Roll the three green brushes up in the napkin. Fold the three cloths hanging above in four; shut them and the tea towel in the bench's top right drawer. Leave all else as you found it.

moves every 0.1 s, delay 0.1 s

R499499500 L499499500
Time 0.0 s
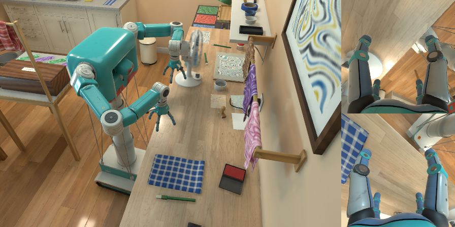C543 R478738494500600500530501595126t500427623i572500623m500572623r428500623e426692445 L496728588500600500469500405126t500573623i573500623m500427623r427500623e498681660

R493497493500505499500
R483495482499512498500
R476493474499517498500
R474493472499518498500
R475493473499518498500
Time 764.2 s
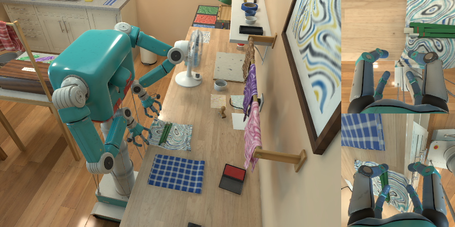C543 R453761476550586490455536581057t500465623i535500624m500535623r465500623e413722412 L464762536550586490545464418057t500535623i535500623m500465624r465500623e496678562

R481507501498500492500 L482507508499500491500
R493502500
L500499500
hold
hold
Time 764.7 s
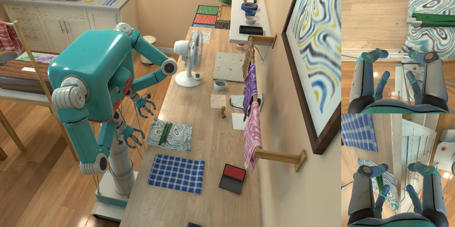C543 R445764476561579488459544580057t500465623i536500624m500535623r464500623e407724412 L457765539561578488540456419058t500536623i535500623m500464624r465500623e488691559

hold
R505500505 L504500498
R511502510500500499500 L508502495499500499500
R513503512 L510503493
R512503512 L509502493500500498500
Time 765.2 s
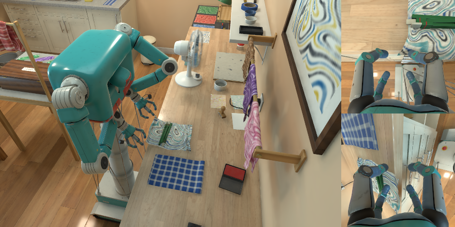C543 R447765478561578487460544580057t500465623i536500624m500535623r464500623e408724414 L458765538561578487540456420058t500536623i535500623m500464624r465500623e489690559

R512503511500500499500 L509501493500500498500
R511503510t500501500i498500500m500498500r502500500 L509502494t500499500i499500500m500502500r501500500
R508505508i499500500m500499500r501500500 L507505496500500498500m500501500
R505507506500499499500 L503507497
R503508505 L501507498499500498500
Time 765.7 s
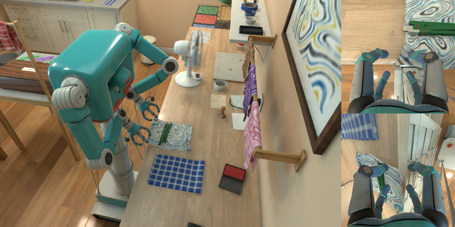C543 R453768484562578487460545580056t500465623i535500624m500534623r465500623e411725419 L464768535564576487539454420056t500535623i535500623m500465624r465500623e490689558

R502507504500500499500t500504500i495500500m500496500r504500500 L501507498499500498500t500496500i496500500m500505500r504500500
R504505502t500503499i495500499m500496499r505500499 L503505498t500495500i495500500r505500500
R505503500t500507498i489500497m500490497r510500497 L504502499500500499500t500498500i497500500m500504499r503500500
R506501498t500501500i498500500m500499500r502500500 L505501499t500494498i491500497m500510497r509500497
R506501498t500504499i494500498m500494499r506500499 L505501499t500498499i497500499m500504499r503500499
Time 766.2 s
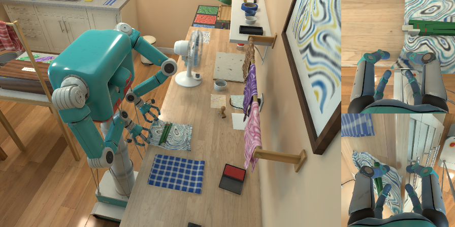C543 R456771485563577487461545580047t500469622i529500623m500530622r471500622e412725421 L465771534566574487537453420048t500531623i531500623m500469623r469500623e488691557

R506501499t500499501i503500501m500502501r498500501 L506501499t500494499i493500498m500508498r508500498
R506501499t500502500i496500500m500496500r503500500 L505501499t500499501i499500501m500501501r501500501
R503499499t500501501i499500501m500499501r501500501 Lt500492501i496500501m500502501r502500501
R500498500t500509501i497500501m500497501r503500501 L500498500t500498501i499500502m500502502r501500502
R498497500t500504501i496500501m500497501r503500501 L498497500t500496501i497500501m500503501r503500501
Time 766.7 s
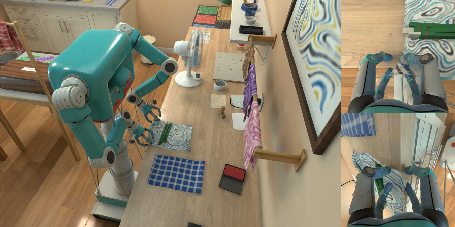C543 R459772485563577487461545580041t500472623i526500622m500526622r474500622e413725421 L468772533566574487537453420035t500525623i525500622m500476622r475500622e489690558

R498497501t500505500i496500500m500496500r504500500 L498497501t500497500i496500500m500504500r504500500
R498497500t500503500i495500500m500495500r505500500 L498497501t500498499i497500499m500503499r503500499
R498497500t500505498i495500498m500495498r505500498 Lt500494498i492500497m500509497r508500497
R498497500t500509497i489500496m500490496r511500496 L498498500t500498499i498500499m500502499r502500499
R498497501t500502499i498500499m500498499r502500499 L498498500t500496499i494500498m500506498r506500498
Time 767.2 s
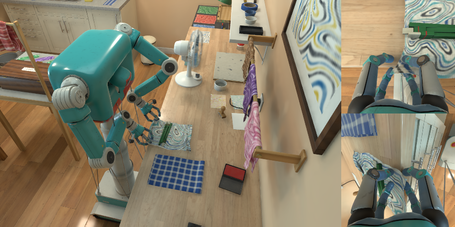C543 R458771485563577488461545580027t500480623i520500623m500521623r479500623e413725421 L467771533566574487537453420024t500519622i520500622m500482622r480500622e489690558

Rt500503499i495500499m500495499r505500499 L498497500500500501500t500498502i499500502m500497502r501500502
R499497500t500501502i500500503m500500503r500500503 Lt500498502i499500502
R499497500i499500502 L500498500500500501500t500497501i499500502r501500502
R499497500500500501500t500502501i498500501m500498501r502500501 L499498500500500502500i496500500m500498500r504500500
R499497501i498500499m500498499 L499497500t500496498i496500498m500506498r505500498
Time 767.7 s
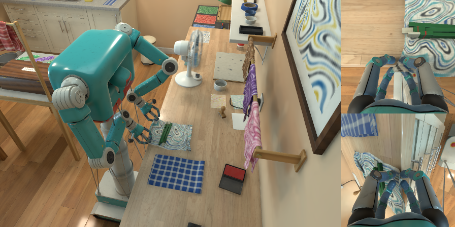C543 R458770485563577488461545580018t500485623i515500623m500516623r484500623e413725421 L467771533565575487538453420020t500515624i517500623m500481623r483500623e489689558

R499497500t500505497i491500496m500491496r509500496 L499497501501500501500t500493496i490500495m500512495r510500495
R499498500t500504500i496500500m500496500r505500500 L499498501501500501500t500496500i496500500m500504500r504500500
R499499500500500501500 L499499500500500502500i499500502m500502502
Rt500502502i499500502m500499502r502500502 Lt500499502i500500502r500500502
Rt500504501i497500501m500497501r504500501 L499499500500500501500t500496501i497500501m500503501r503500501
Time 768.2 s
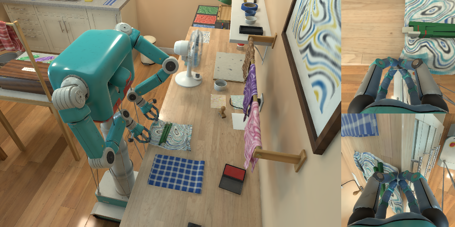C543 R457770485562578488460545580008t500490623i510500622m500511622r490500623e413725421 L466770533562577487539455420009t500509622i510500622m500487622r490500622e490688558

Rt500505500i496500500m500496500r505500500 Lt500495500i496500500m500505500r504500500
R499499500500500501500t500506500i494500500m500495500r506500500 L499499500500500501500t500494500i495500500m500506500r505500500
Rt500508498i492500500m500494499r508500501 L499499500t500493499i494500500m500506500r506500500
Rt500503498i491500501m500493500r509500500 L499499500501500501500t500497498i493500501m500507499r508500500
Ri490500499m500490500r509500498 Li491500501m500509501r510500500
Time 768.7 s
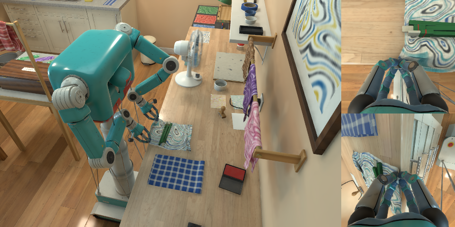C543 R457770485561579488459544580005t500491626i509500626m500510625r493500626e413725421 L466770533561578487540456420004t500508626i508500625m500491625r490500625e491687559

Ri495500496m500489499 Li491500499m500510500r506500498
Rt500509496i489500494m500488494r512500494 Lt500493497i490500496m500511496r509500495
Rt500513494i482500490m500483488r519500490 Lt500489495i486500491m500514490r515500491
Rt500517491i476500486m500477483r525500485
Li486500491m500514490
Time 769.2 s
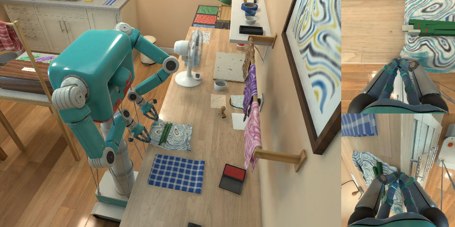C543 R457770485561579488459544580003t500492625i507500627m500508627r494500627e413725421 L466770534561579488540457419002t500508625i506500627m500492628r492500627e491687558

Lr515500492
Ri475500485m500477485
R500500500
hold
hold
hold
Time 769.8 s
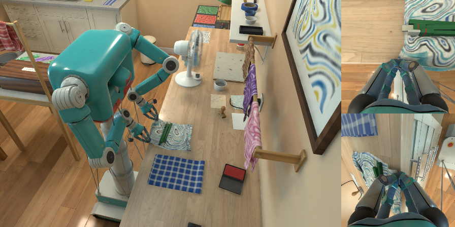C543 R457770485561579488459544580002t500494624i507500627m500509626r495500627e413725421 L466770533561579488540457419001t500507625i506500626m500493626r492500626e491687558

hold
hold
hold
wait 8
R502496498501500502500 L502496499500500502500
R502493498501500504500 L503492499500500504500
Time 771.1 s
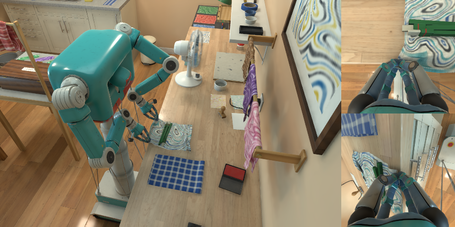C543 R457770485560579488459544580002t500494624i508500628m500509626r495500627e413725421 L466770533560579488540457419001t500507625i506500626m500493626r492500626e491687558

R503491498501500505500 L503490499501500505500t500490495r516500492
R502491499501500505500 L502491499501500505500t500491495i487500493m500512492r514500492
R502490498501500504500 L502491498501500505500
R502490498501500504500 L503491499501500504500m500513493
R504491497501500505500 L504491498501500505500
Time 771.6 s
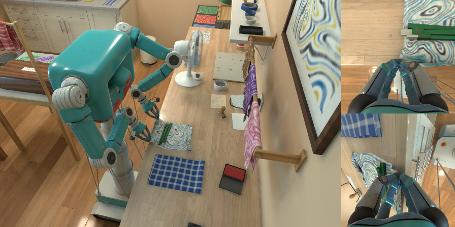C543 R459765484553584489456539581002t500494624i508500628m500509626r495500627e415724420 L467766533553584489544462419001t500507624i506500626m500492625r492500626e495680560

R505492497501500505500 L505491498501500506500
R505492497501500506500 L505491498501500506500
R505492497501500506500 L505492498501500505500
R506491497501500506500 L506492498501500505500
R506492497501500505500 L506491498501500506500
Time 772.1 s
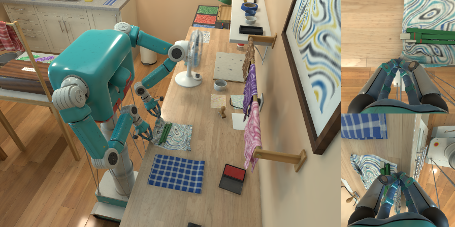C543 R461762482544589491452532582002t500494624i508500628m500509626r495500627e418723419 L470762532545589491547468418001t500507625i506500626m500493625r492500626e498672562

R506492497501500505500 L506492498501500506500
R506493497501500506500 L506493498501500506500
R507493497501500507500 L507493498502500506500
R508494497502500507500 L508493497502500507500
R508494497502500507500 L509494497501500507500
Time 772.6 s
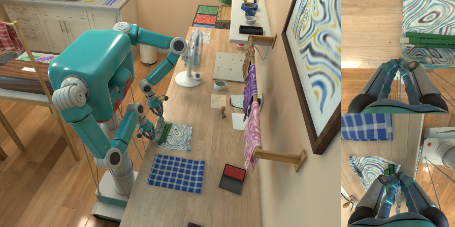C543 R465758481534594493449525582002t500494624i508500628m500509626r495500627e421721418 L474759531534594493551476417001t500507625i506500626m500493625r492500626e501662565

R508495496501501506500 L509495497501500507500
R509495497501500506500 L509495498501500507500
R509495497501500507500 L509494497501500507500
R509495496501500507500 L509495497502500507500
R509496496502500507500 L509496497502500507500
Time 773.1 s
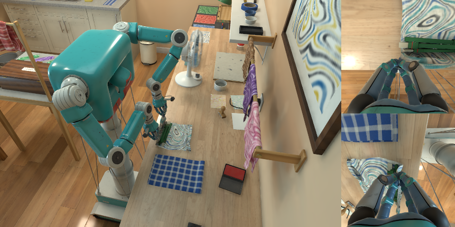C543 R469756479522597495446516583002t500494624i508500628m500509626r495500627e426719419 L479757529522597495553484417001t500507625i506500626m500493625r492500626e502653568

R509497496502500507500 L509497498501500507500
R508498497501500507500 L509498498501500506500
R508499498501500507500 L509499498501500506500
R509500498501500507500 L508500498501500507500
R509500497501500506500 L508500498502500507500
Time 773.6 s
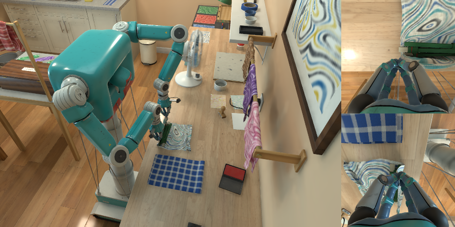C543 R474756478509600498445507583002t500494624i508500628m500509626r495500627e430717420 L483756528510600498555493416001t500507625i506500626m500493625r492500626e503646567

R508500497502500506500 L508500498502500506500m500512493e500496499
R508500497502500507500 L509500498501500506500e500502503
R508501497501500507500 L509500498501500507500e500503503
R508502498501500506500 L508501498501500506500
R507502498501500506500 L507502498501500504500
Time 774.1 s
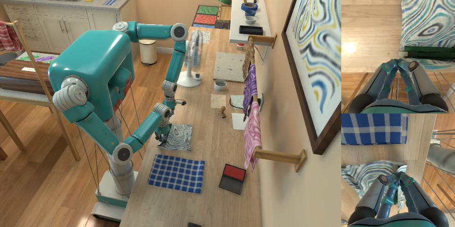C543 R479757476497600501445498583002t500494624i508500628m500509626r495500627e434715421 L488757526497600500555502416001t500507625i506500626m500493625r492500626e503644567

R507503498501500506500 L507503498501500504500
R507504498501500505500 L506504498501500504500
R507504498501500505500 L507504499501500504500
R506504498502500506500 L507504499501500504500
R507504498501500506500 L507504499501500504500
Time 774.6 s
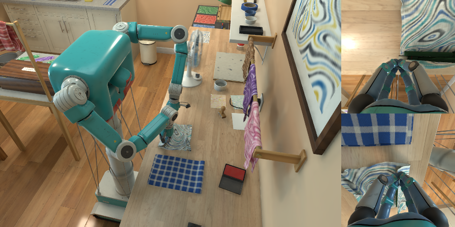C543 R483759475486599503445490583002t500494624i508500628m500509626r495500627e438714424 L492759525490599502555508417001t500507625i506500626m500493625r492500626e503647567

R507504498501500505500 L506504499501500504500
R506504499501500505500 L506504499501500504500
R505505498501500505500 L505505499500500504500e499509500
R505505499501500505500 L505505499500500504500e499511501
R505506499501500505500 L505506499501500504500e499513501
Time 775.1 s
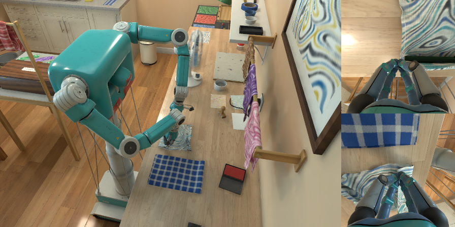C543 R486762474476597505447482583002t500494624i508500628m500509626r495500627e442710427 L495762525482598503554513417001t500507625i506500626m500493625r492500626e503653569

R504507499501500505500 L504507500501500504500e499514500
R504505499501500505500 L504505499501500504500
R503505499501500505500 L504504499501500504500
R502505499501500505500 L502505500501500503500
R502505499501500504500 L502505500500500503500
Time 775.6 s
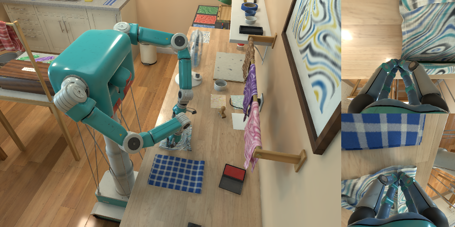C543 R489766474466594507449476582002t500494624i508500628m500509626r495500627e446708431 L498766524474596505553519417001t500507625i506500626m500493625r492500626e502659569

R502504499501500504500 L501504500500500503500
R501502499 L501502500
R500500500
hold
hold
